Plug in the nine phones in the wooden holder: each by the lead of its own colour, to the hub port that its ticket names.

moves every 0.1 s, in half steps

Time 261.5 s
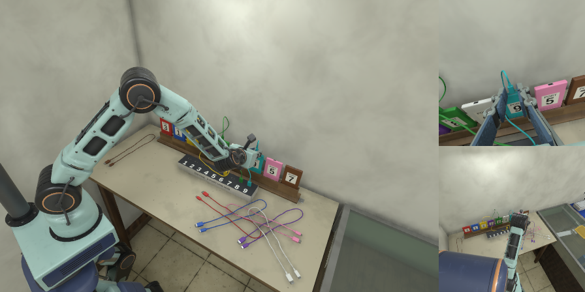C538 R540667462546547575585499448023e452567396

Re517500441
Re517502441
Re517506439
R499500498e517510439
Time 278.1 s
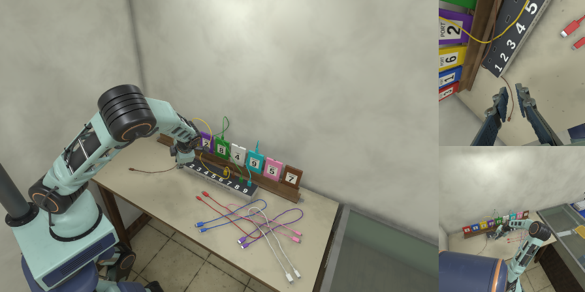C538 R457684460475587543523549416020e453566367

R448500516484516530500
R447500517484516530500
R445500518484514530500
R447502517484514530500
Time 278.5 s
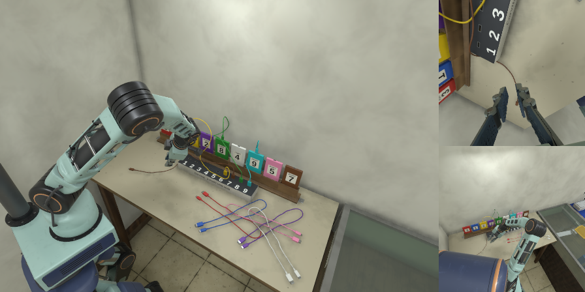C538 R446684463460584536503541409020e455567374

R441502519481514529500
R438502518479514528500e512516536
R435502520479514528500
R431502521479514528500
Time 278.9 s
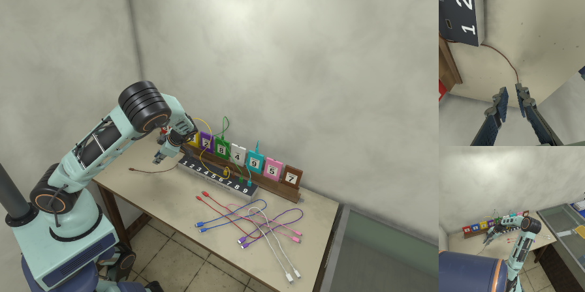C538 R432684467446579528486525404020e458571382

R426508525478512526500
R420518526477512524500
R427536523480510521500
R444548516484508515500
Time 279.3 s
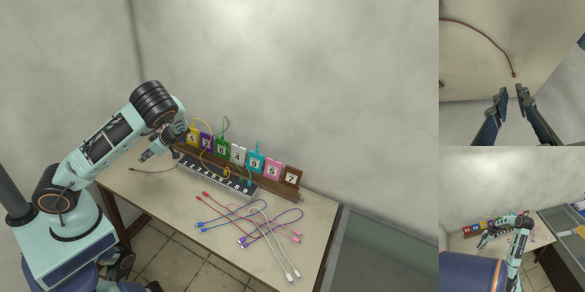C538 R416689472434573521475505403020e460576394

R468548511492504507500
R485540506499502503500
R494524502
hold
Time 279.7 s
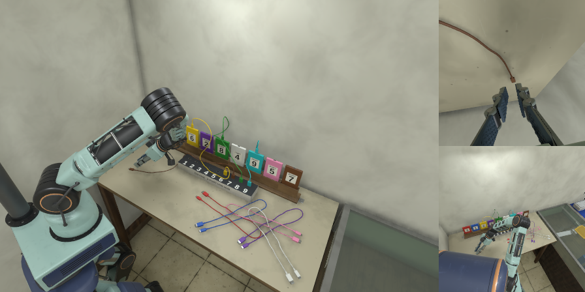C538 R411697474432570520472500404020e464583400

hold
hold
hold
R487508501
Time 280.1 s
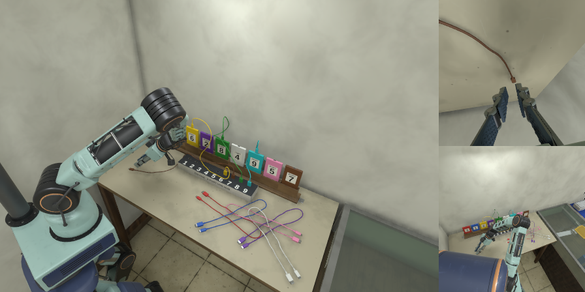C538 R411697474432571520472500404020e464583400

R473516502
R465526503500498500500
R465530505
R472530505
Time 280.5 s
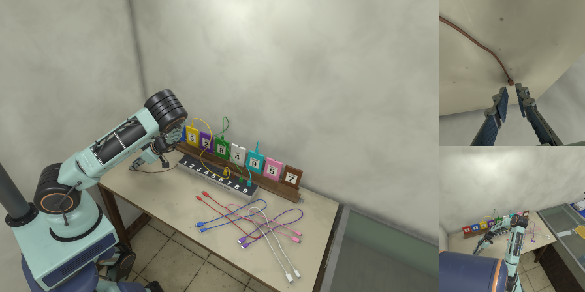C538 R404703475432571519473500404020e464586404

R482526503e510522513
R492520501e509520507
R497516503
hold
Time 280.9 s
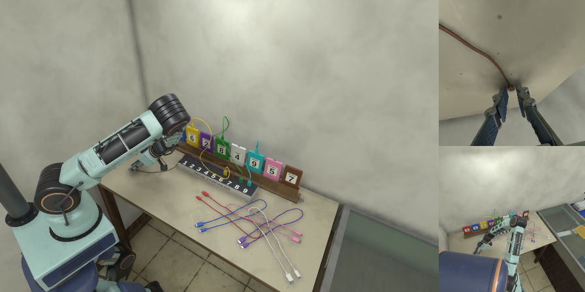C538 R402707475432571519473500404020e466590406

hold
R500504500500500500480
hold
hold
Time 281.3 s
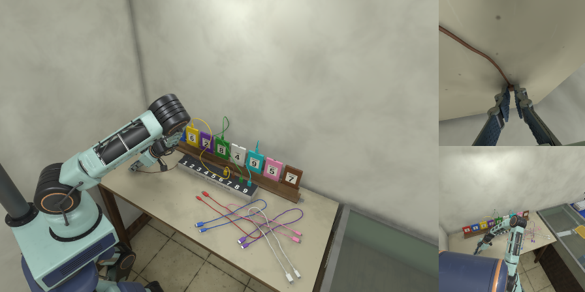C538 R402707474432570519474500404011e466590406

hold
hold
hold
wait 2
R505484502
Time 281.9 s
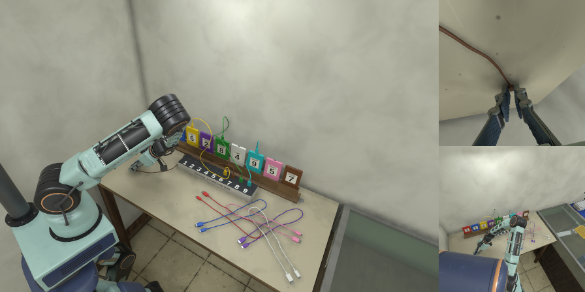C538 R402707474432571519473500404011e466590406

R511462500
R516434496501500497500
R521418494503498497500
R523408493507496495500
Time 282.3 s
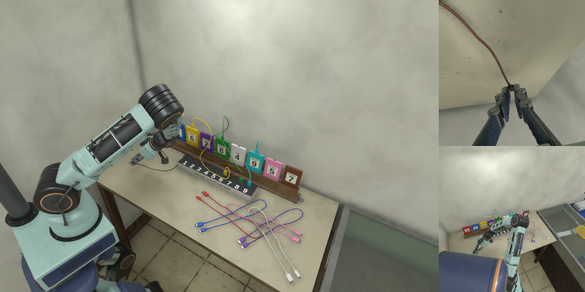C538 R405694474433572520473502404011e461579400

R523402493508496493500e461432445
R527398491509496490500
R529398491511494491500
R535402490511492491500
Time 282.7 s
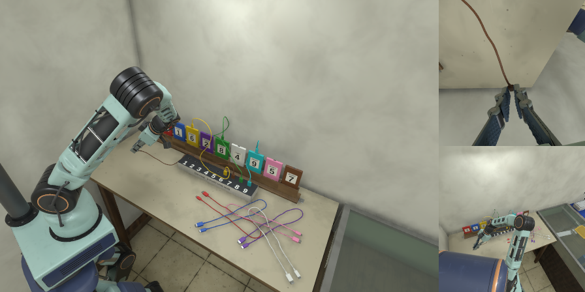C538 R411673473438575523477511403011e451564388

R543402489513492488500
R549406489512492487500
R558412488512492487500e451466459
R567422484511490485500e462476466
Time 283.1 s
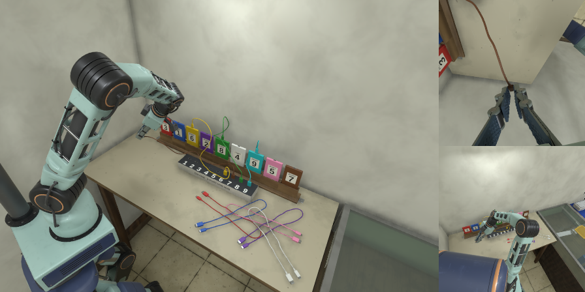C538 R422652471445579527484522404011e438554378

R577426482513490484500e468482470
R581436482512490482500e480488476
R589444481514488481500
R595454479516488481500
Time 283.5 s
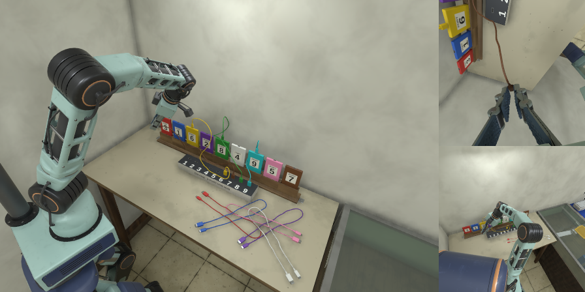C538 R440638467453583532495533406011e432550372

R597462478515488479500
R599470478516488474500
R601476477517488474500
R602478476519486471500e512510471
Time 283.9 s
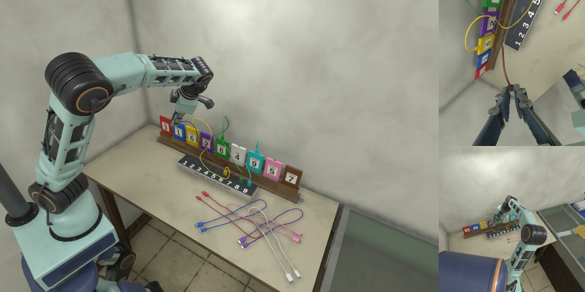C538 R461631462465585539510545411011e433551367

R604478475518486469500e514512471
R602478476518488469500e515512472
R603480478515488468500e516514476
R601480479513486469500
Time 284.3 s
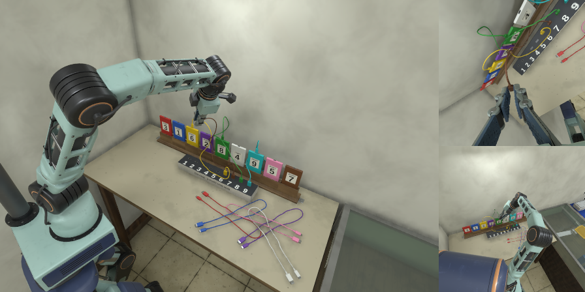C538 R484626457480586547530551420011e437554361

R601480479511486468500
R604480475509488468500
R602480476509490468500
R601480477507488469500
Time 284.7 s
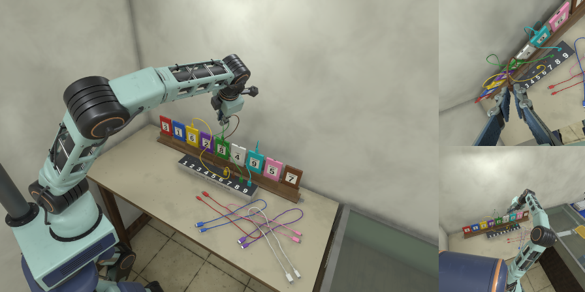C538 R506622453494585553550548428011e443559358

R604478475507488469500
R603480478505490470500e537530491
R601480479503490471500
R601480479503490471500
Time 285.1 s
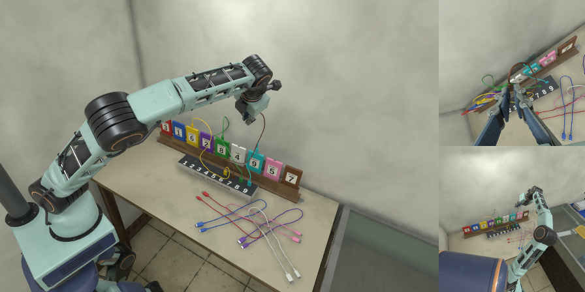C538 R529617448508582556566538435011e452565357

R603482478503490471500
R603490478502492473500
R601500479500494474500
R602516481501494476500
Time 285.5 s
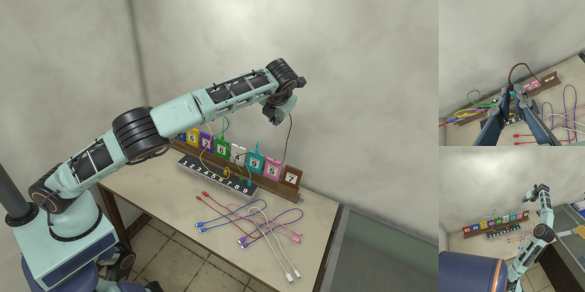C538 R552615443520579558577525441011e461575361

R597532483501494476500
R585556485500494478500
R570574487498494479500
R553588492499496481500e521544477
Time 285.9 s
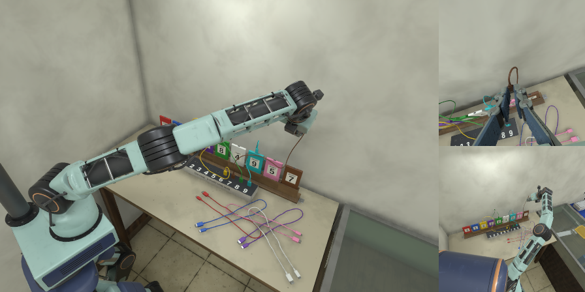C538 R570627440529575559583512445011e470587364

R535596495500496483500
R519600499500496485500
R510604503500498489500
R503590503500498494500
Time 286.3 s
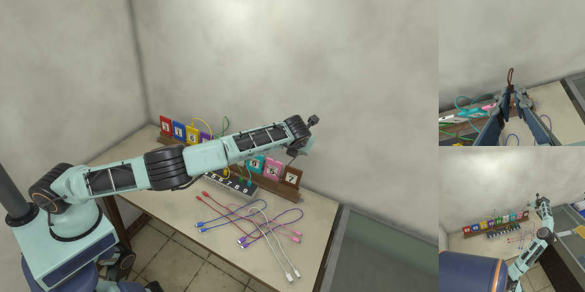C538 R576648440535572560585503447011e472594357

R500576500499500496500
R498552501
R498536501500500500500
R500518500
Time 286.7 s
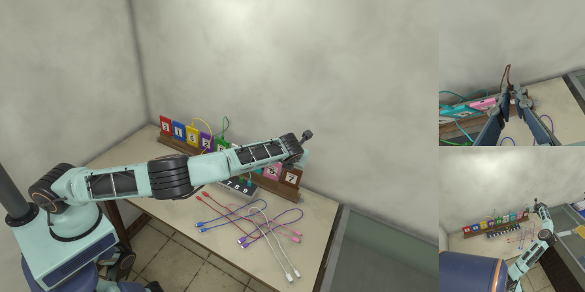C538 R576661440536571560585501447011e474598355

R500508500
hold
hold
hold
Re497482514
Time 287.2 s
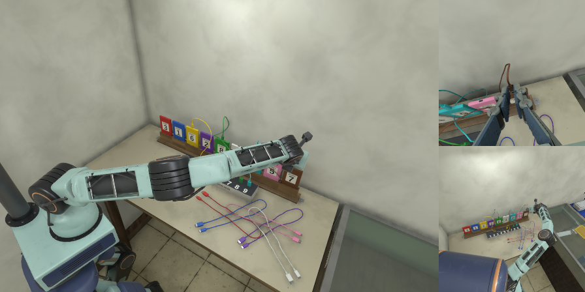C538 R576662440536571560585501448011e474599355

R499500503e493468526
Re493468531
Re493472531
R500498500e492472533
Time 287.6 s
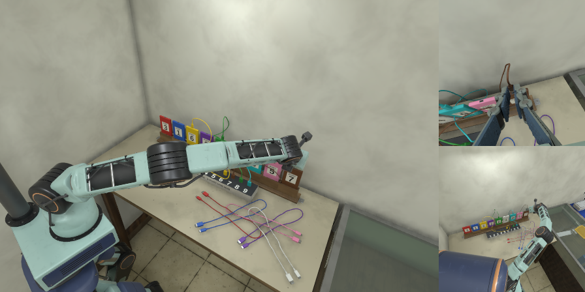C538 R576662440536571560585501447011e472592361

Re492474533
R499498503e493476535
Re493480535
R499500503500498500500e493484537
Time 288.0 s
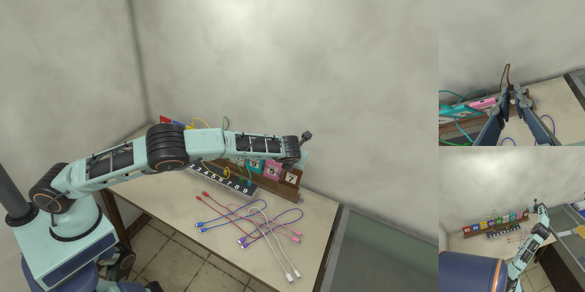C538 R576661440536571560585501447011e471587368

Re493486537
hold
Re496494512
hold
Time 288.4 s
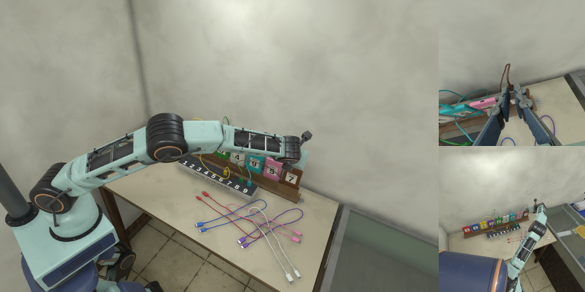C538 R576661440536571560585501448011e470585374

hold
hold
R502508499
R502516499498502501500
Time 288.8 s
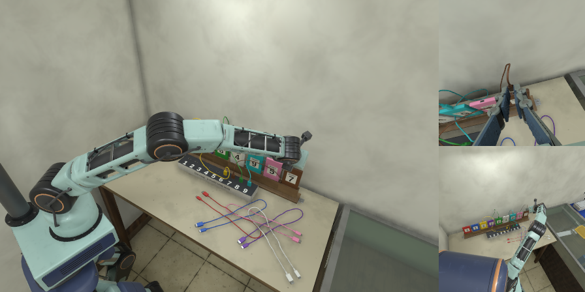C538 R576662440536571560585501448011e470585374

R502518499
R500516500
R500514500
R500514500
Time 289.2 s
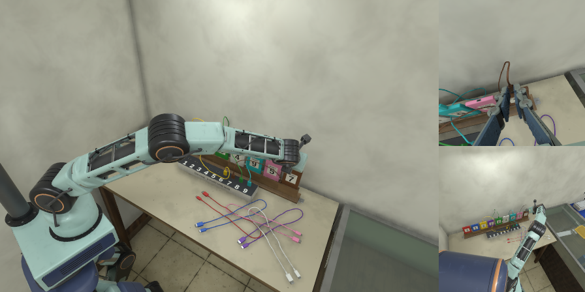C538 R576665440537572559585501447011e471587374

hold
hold
R500514500
R502518499
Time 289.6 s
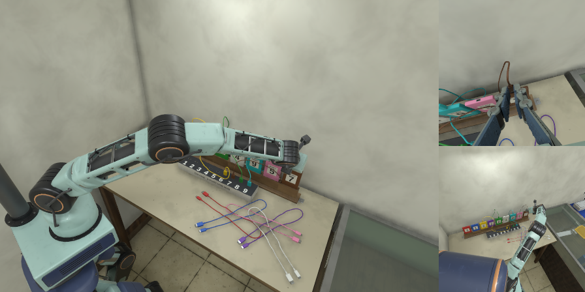C538 R576666440537571560585500447011e471587374

R501524497
R499528498
R499528498
R499530498
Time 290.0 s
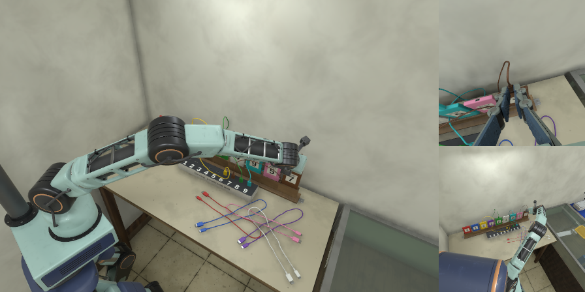C538 R576666440538570560585500447011e471587373

hold
R500522500
R501514502
R501506502
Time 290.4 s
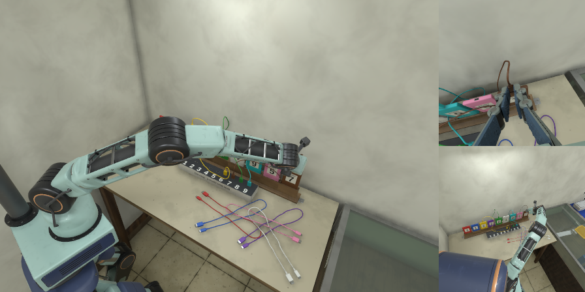C538 R576667440537571560585500447011e471588373

R501502502
R501498502
R501496502
hold
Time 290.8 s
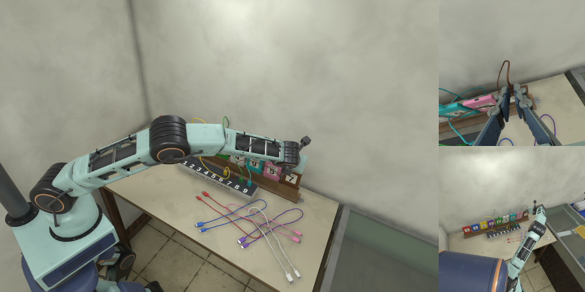C538 R576667440536572559585501447011e471587374

hold
hold
R500498500502500499521
hold
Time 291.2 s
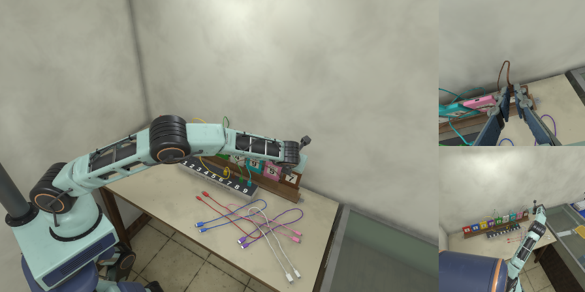C538 R576667440536572559585501447014e471587374

hold
hold
hold
hold
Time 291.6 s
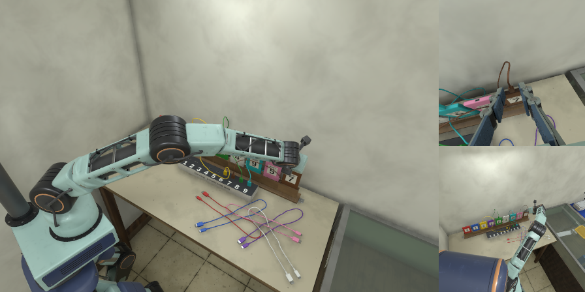C538 R576667440536572560585501447032e471587374

hold
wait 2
R494490490
R485478480498500501500
R468466468496500501500
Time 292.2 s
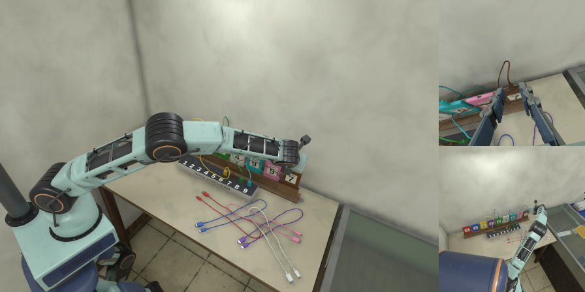C538 R574663437536572559585501447032e469585372

R451468464491500506500
R433480462483502511500
R418498468474502517500
R419510476470502521500
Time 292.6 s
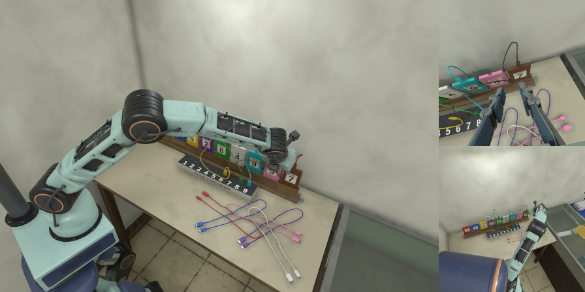C538 R559660429531582548584500446032e459571373

R428516482468504523500
R434518486468504523500
R439518488468504522500
R442518489468504522500
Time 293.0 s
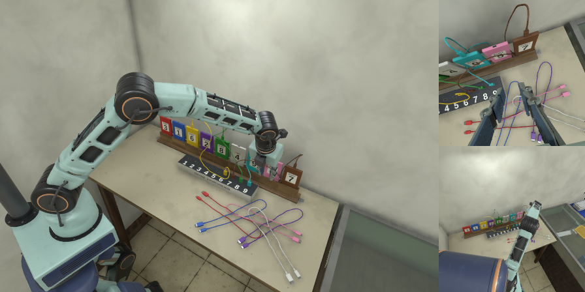C538 R545664426518595527582500443032e453566383

R446518489468504523500
R448516489468504523500
R449516490468504523500
R449516492470504523500
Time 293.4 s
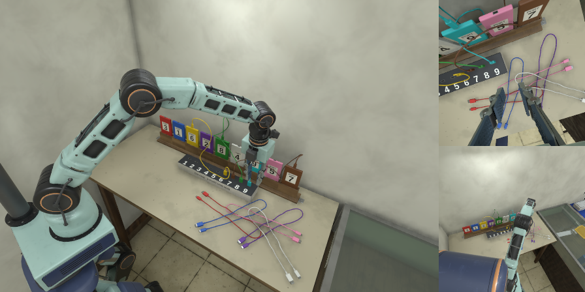C538 R533667423502600504580501441032e453567393

R451518492470504523500
R451518490470504523500
R449518490470506523500
R451518490470506523500
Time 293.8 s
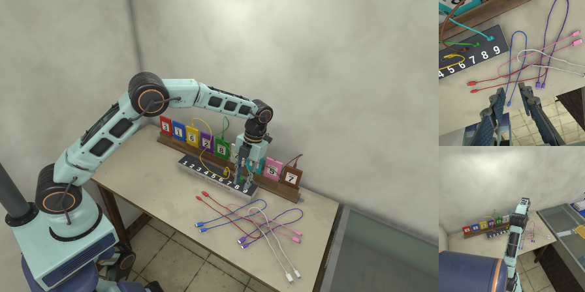C538 R522670421486597482578500437032e455572402

R449518490471504525500
R448520489471504525500
R445522487471504525500
R444526488473504524500
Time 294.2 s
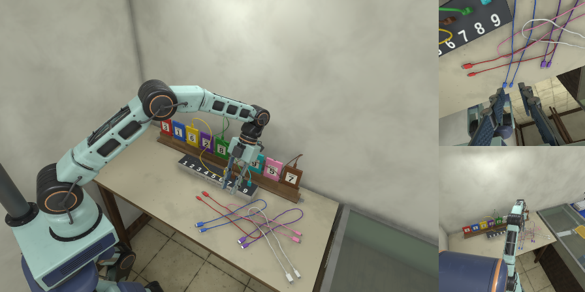C538 R511675418468587462576500435032e458581410

R441532487473504524500
R439546483474504526500
R441562483474504526500
R456568487478504520500
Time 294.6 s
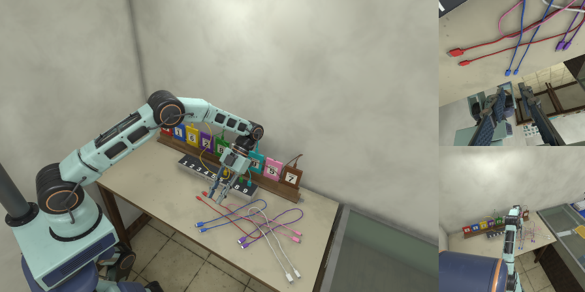C538 R498686414453571448574500433032e461592416

R470568490484502515500
R486558491492502507500
R493544494
R497524497500500500500
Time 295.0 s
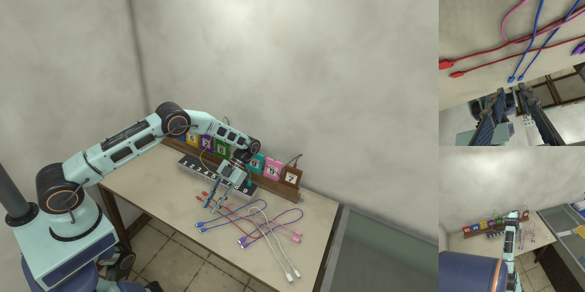C538 R495697413449565444573500432032e465603419

R500508500
hold
hold
R489506489502500499500
